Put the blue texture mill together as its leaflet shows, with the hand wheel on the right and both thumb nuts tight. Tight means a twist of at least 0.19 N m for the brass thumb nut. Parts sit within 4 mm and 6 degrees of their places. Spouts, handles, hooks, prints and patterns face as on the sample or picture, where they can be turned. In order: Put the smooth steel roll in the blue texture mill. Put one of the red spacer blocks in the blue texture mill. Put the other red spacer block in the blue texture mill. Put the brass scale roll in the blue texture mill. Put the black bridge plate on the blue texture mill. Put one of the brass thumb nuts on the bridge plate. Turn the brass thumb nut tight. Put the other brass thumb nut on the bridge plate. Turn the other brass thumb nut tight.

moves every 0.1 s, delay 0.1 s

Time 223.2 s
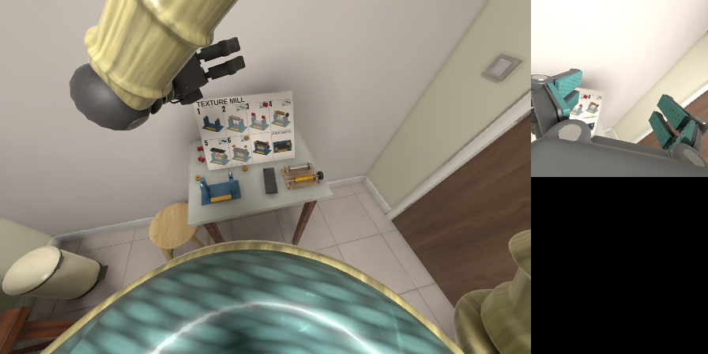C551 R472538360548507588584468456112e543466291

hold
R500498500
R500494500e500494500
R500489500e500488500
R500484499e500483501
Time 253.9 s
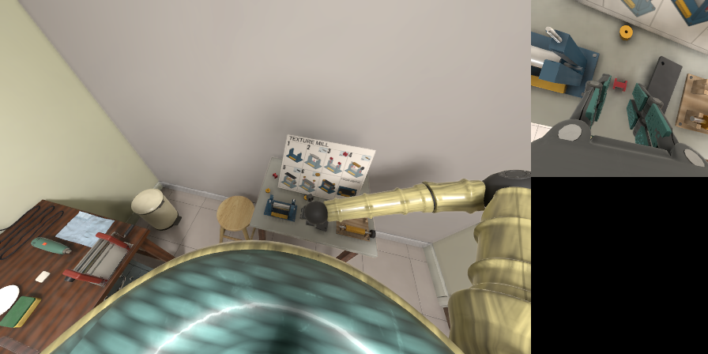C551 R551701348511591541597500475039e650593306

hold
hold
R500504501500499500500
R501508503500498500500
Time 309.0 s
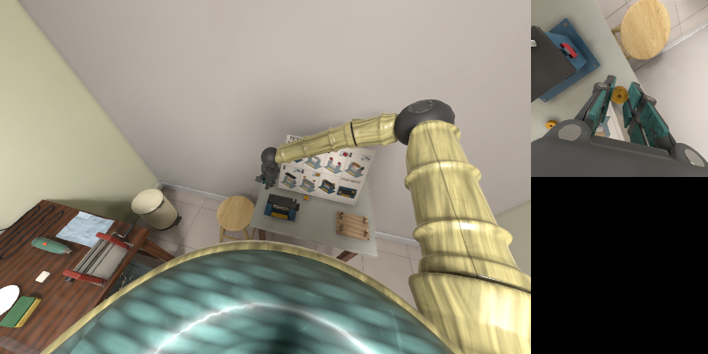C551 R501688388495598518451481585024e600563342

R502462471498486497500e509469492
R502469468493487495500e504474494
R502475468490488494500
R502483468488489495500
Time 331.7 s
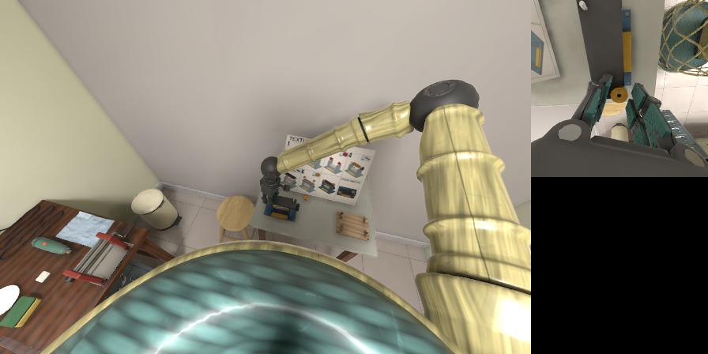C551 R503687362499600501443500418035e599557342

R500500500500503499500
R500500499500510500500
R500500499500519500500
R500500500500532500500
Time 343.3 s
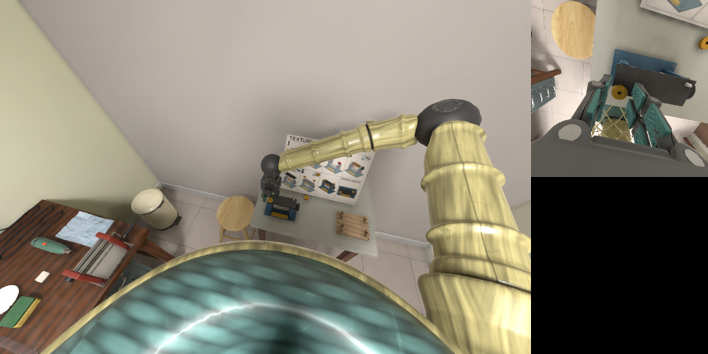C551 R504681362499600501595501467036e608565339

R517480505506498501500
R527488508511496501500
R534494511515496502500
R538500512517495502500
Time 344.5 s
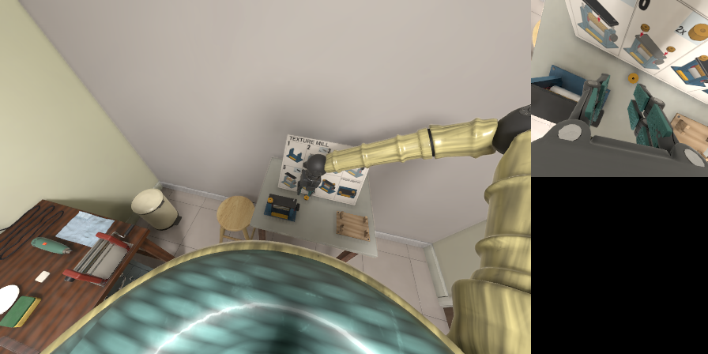C551 R550689376498599511599503490043e634559321

R515527504490497498500
R508527502495498499500
R503522501
R500517500
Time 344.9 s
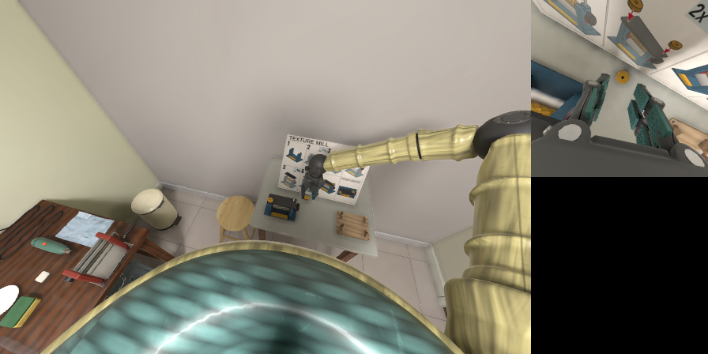C551 R555701377499600500600501493043e632566324

R500510500
hold
hold
hold
R500504500
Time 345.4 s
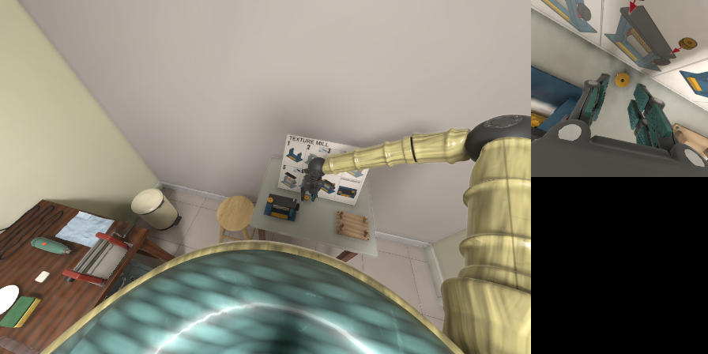C551 R555703377499600501600501493043e632568325

R500510500500501500500
R500515500
R500516500500501499500
R500514500500501499500
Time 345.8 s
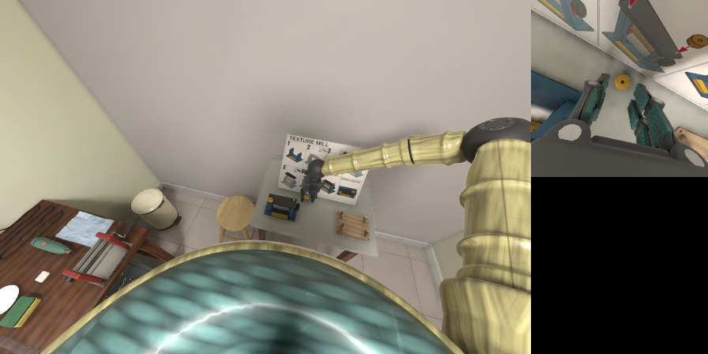C551 R555708377499600501600501492043e630571326

R499511500
hold
R500501500
hold
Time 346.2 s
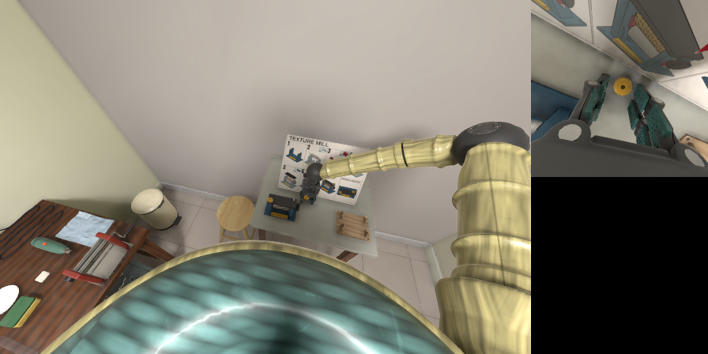C551 R555712377500600501600500492043e629573327

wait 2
R499501500
R499502500
hold
R500501500
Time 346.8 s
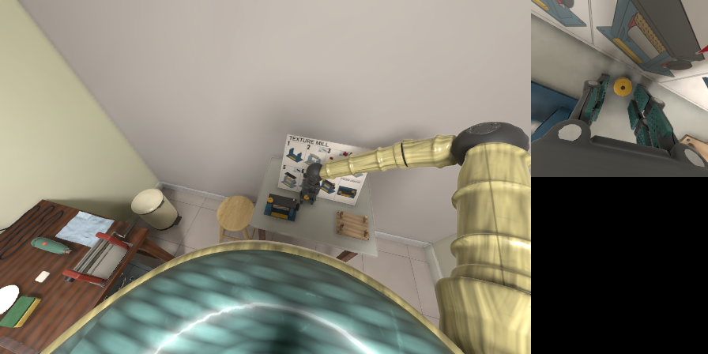C551 R555712377500600501600500492043e629574327

R500502499
R500502499
R500500500
hold
hold
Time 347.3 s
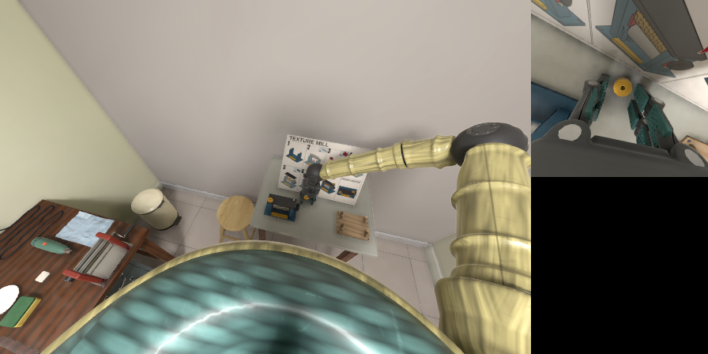C551 R555713377500600501600500492043e629574327

hold
hold
hold
R499500500500500500478
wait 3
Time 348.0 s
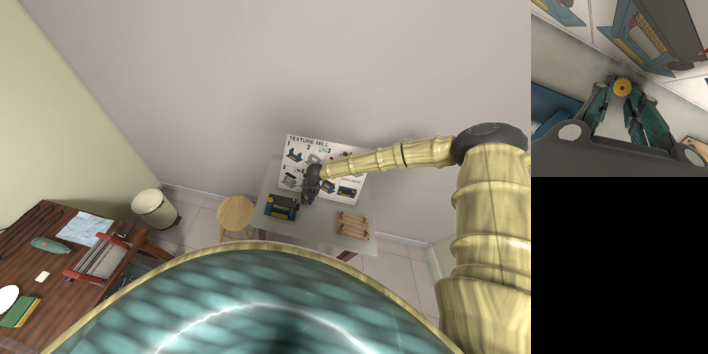C551 R555713377500600501600500492026e629574327

hold
R500500499500500500494
hold
R500500500
hold
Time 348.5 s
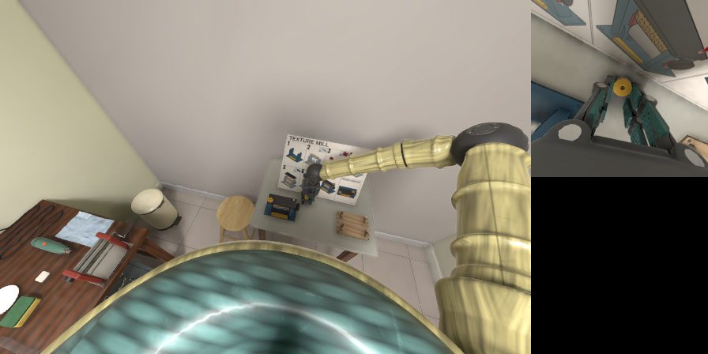C551 R555713377500600501600500492026e629574327

R500499500
R500494500
R499486500500499500500
R498476499503496500500
R498468499506493500500
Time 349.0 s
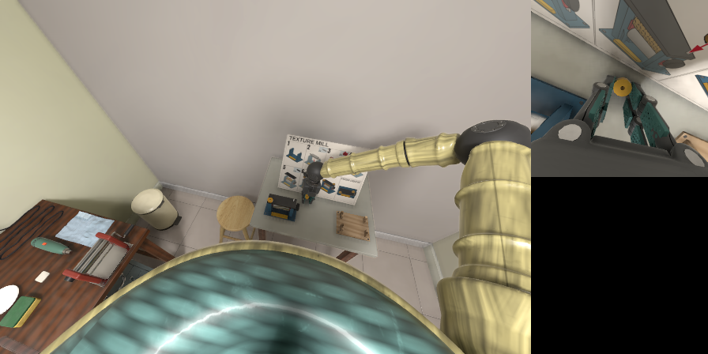C551 R554707376500600503600500494026e630569325

R496463497510491500500
R493461495512489499500
R489458492511486498500
R485455488507484497500
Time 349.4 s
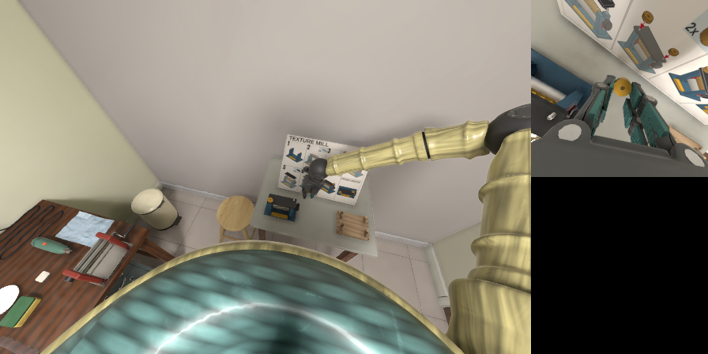C551 R551690375499598519599498511026e634556321

R480457484500484497500
R477462481493485497500e488471501
R476470480488486498500
R476478480486488498500
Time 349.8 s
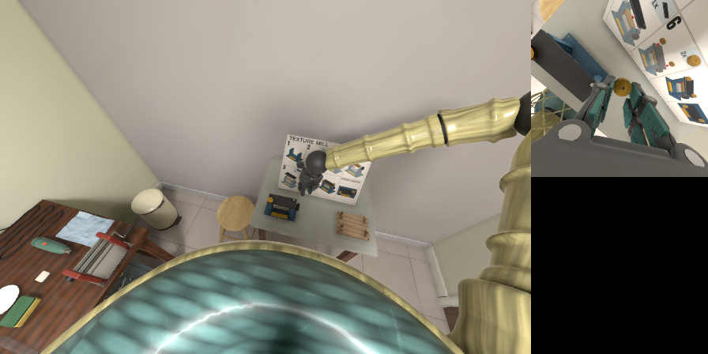C551 R543673367500599512594496534026e630542321

R478490482489491499500
R480501485493494499500
R488509490496496500500
R495512496
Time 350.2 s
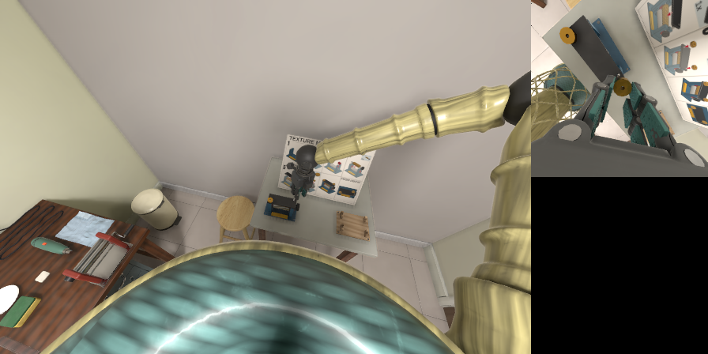C551 R535672360501600501590499544026e625542325

R500513499
R501511500
R500506500
R499502500
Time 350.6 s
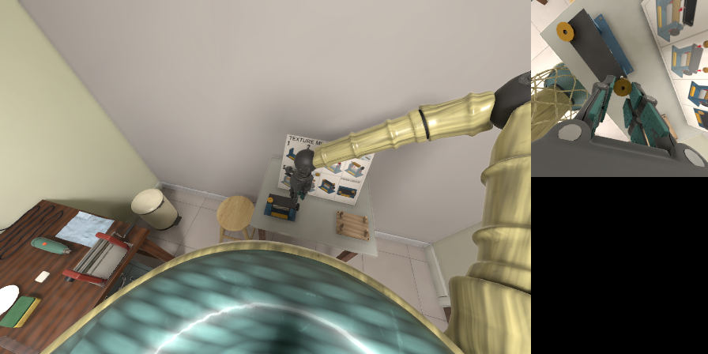C551 R535677360500600501590500544026e624545326

hold
hold
hold
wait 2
R500506500
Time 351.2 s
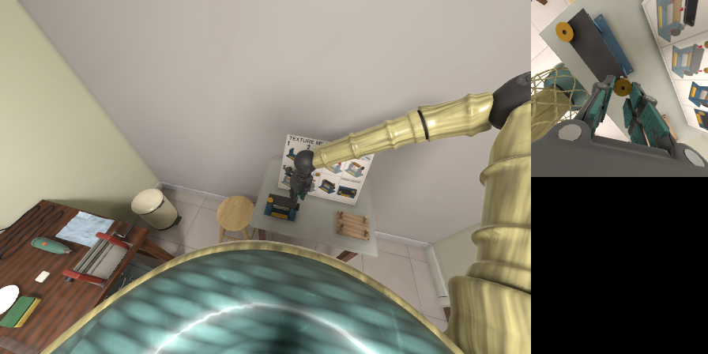C551 R535677360500600501590500544026e624545326

R500513500
R500518500
R500519500
R500515500
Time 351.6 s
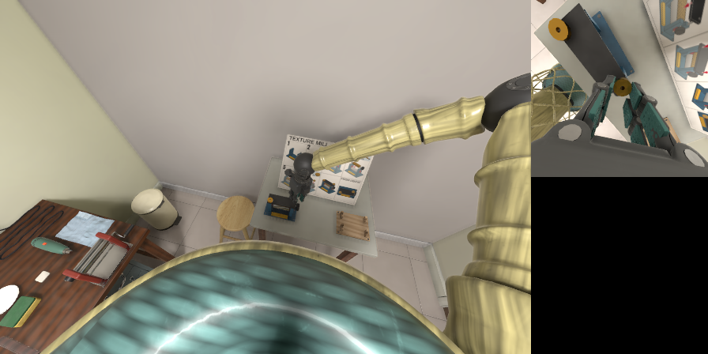C551 R535683360500600500590500544026e622549328

R500509500500499499500
R500506499
R500505499500500500500
R500503500
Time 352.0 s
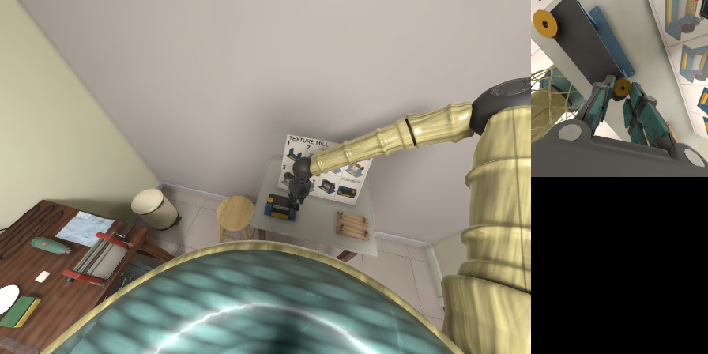C551 R535687360501600500589499545026e621551329

hold
hold
R500500500500500500500
hold
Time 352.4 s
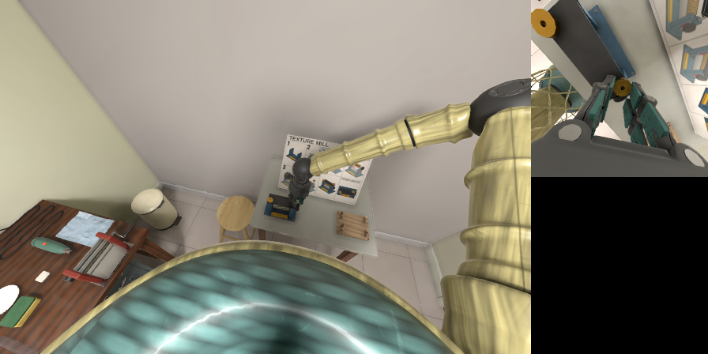C551 R535687360501600501589499545026e621551329

hold
hold
R500500500500500500512
hold
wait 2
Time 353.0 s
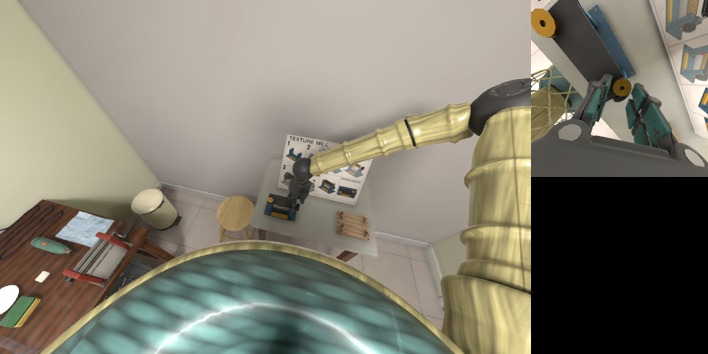C551 R535687360501600501589499545038e621551329

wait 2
R499499501
R497499504
R496499506
R495498507500500501500
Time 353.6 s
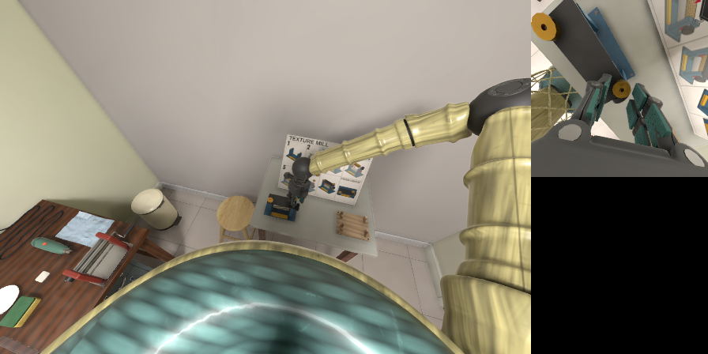C551 R534687361501600501589499545038e621551330

R496497507
hold
hold
hold
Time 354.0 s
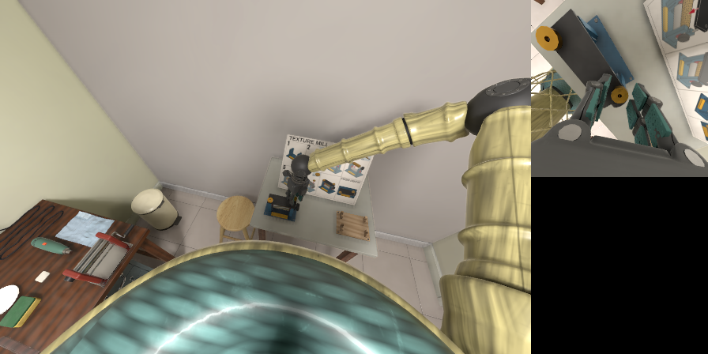C551 R533686363500600501589500545038e620551330

R500500500500501500479
R500500500500503500500
R500500500500509500500
R499500500500517500500
R499500500500530500500
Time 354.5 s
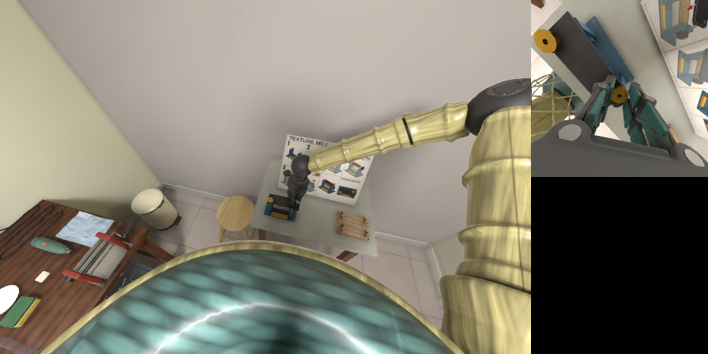C551 R533686363500600501593500536024e620552330

R499500500500543500492
R499500500500549500500
R499500500500550500500
R499500500500550500500e504506499
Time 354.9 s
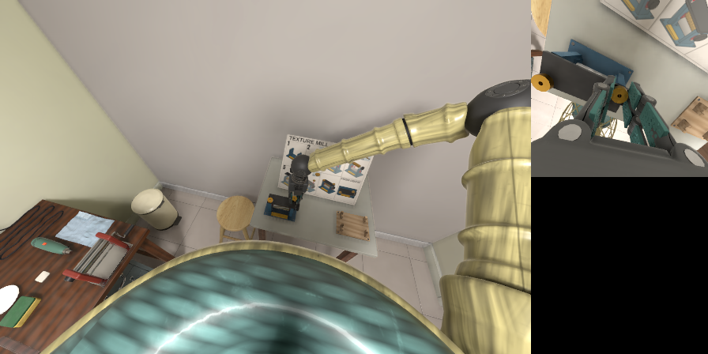C551 R533686363500600501596500473024e621552330

R499500500500550500500
R499500500500550500500
R499500499500548500500
R499500500500543500500
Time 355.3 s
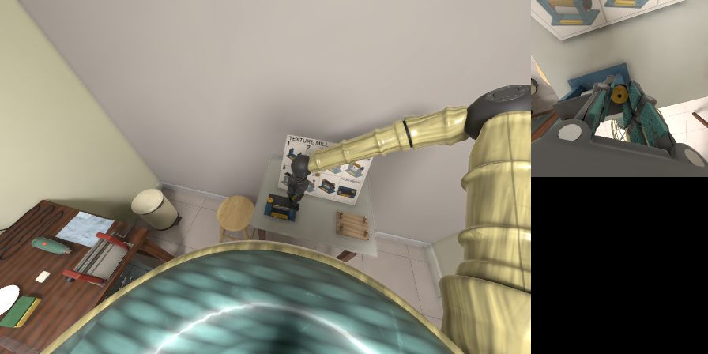C551 R533687363500600501552501415024e622555329

R499500500500535500511
R499500500500520500500
R499500500500504500500
R499499500500491500500
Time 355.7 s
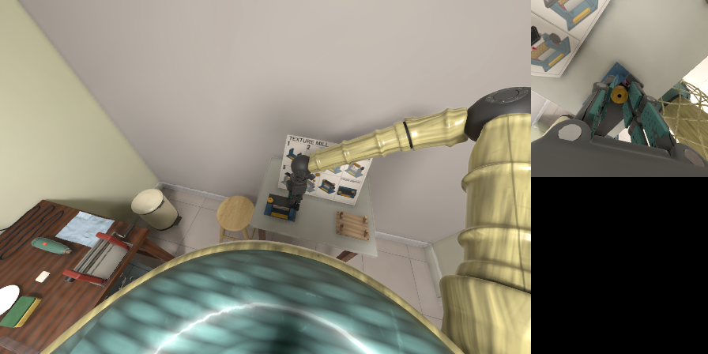C551 R533687363500600500513500401032e623555329

R499498499500481500500
R499498499500468500500
R499499499500456500500
R499499499500450500500
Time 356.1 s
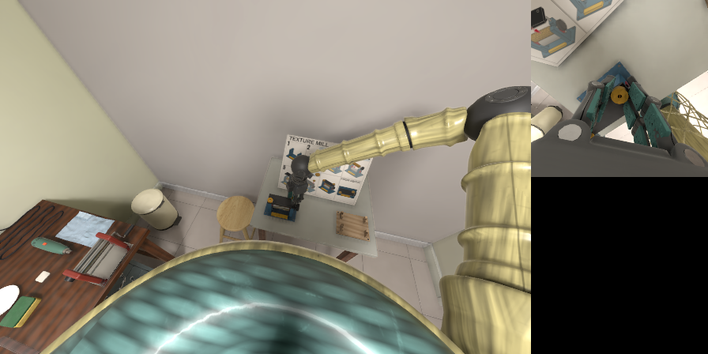C551 R533687363500600500548501412034e622554330

R500500500500450500500e499498500
R500500501500450500500
R500500500500450500500
R500499500500450500500
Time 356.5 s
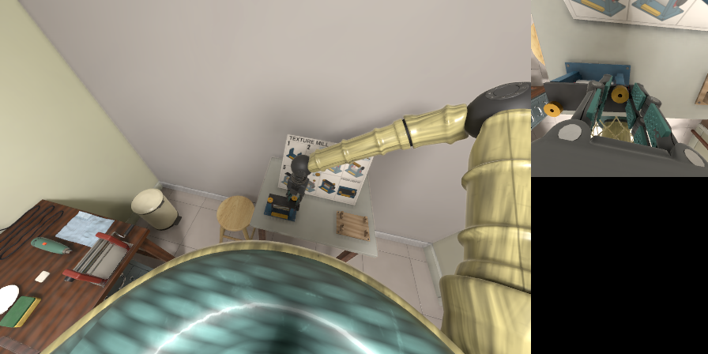C551 R533686363500600500595500469035e621552330

R500499500500450500500
R500500500500450500500
R500500500500450500500
R500500500500450500500
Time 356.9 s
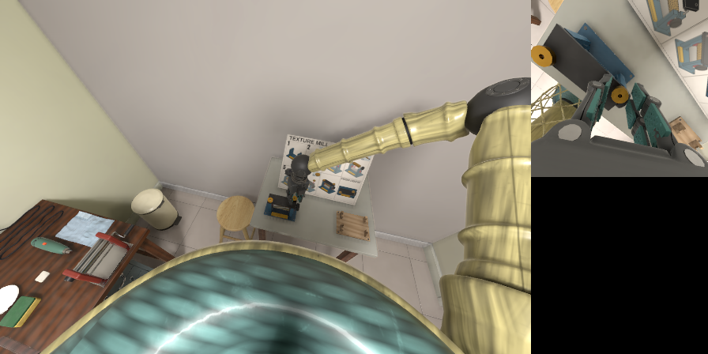C551 R533686363500600501590500543035e620551330

R499500500500450500500
R499500499500450500500e498500501
R500500500500449500500
R500500500500449500500
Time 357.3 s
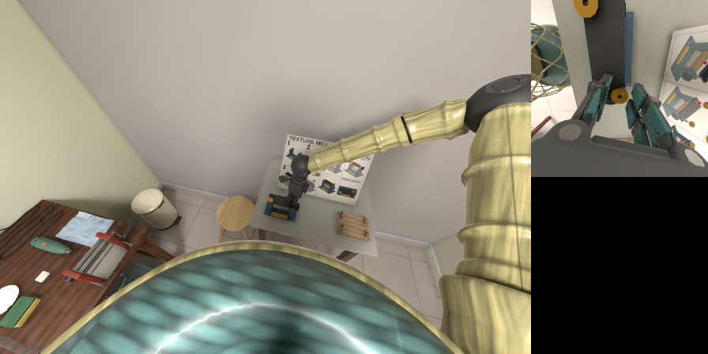C551 R533686363500600501536500593035e619550330

R500500500500450500500
R499499500500450500500
R500499500500450500500
R500500500500450500500
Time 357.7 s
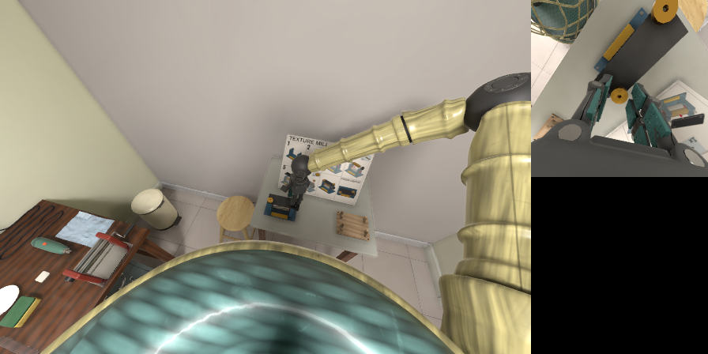C551 R533686363499600501462499593035e618549331

R500500500500450500500
R500500500500450500500
R500499500501450500500
R500499500501450500500
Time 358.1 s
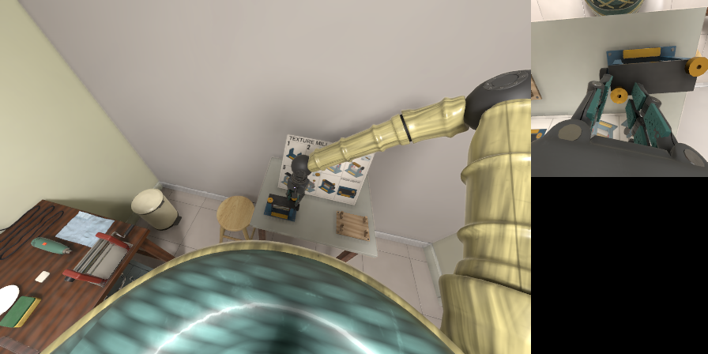C551 R533687363499600500409499542035e617548331

R500500500500450499500
R500500500500450499500
R499500500500450500500e500501500
R499500499500453500500
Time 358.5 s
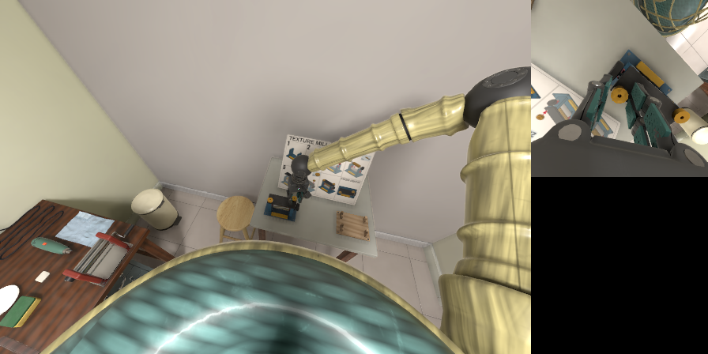C551 R533686363500600501405500468035e617547331

R500500499500458500500
R500499500500471500500
R499500500500487500500
hold
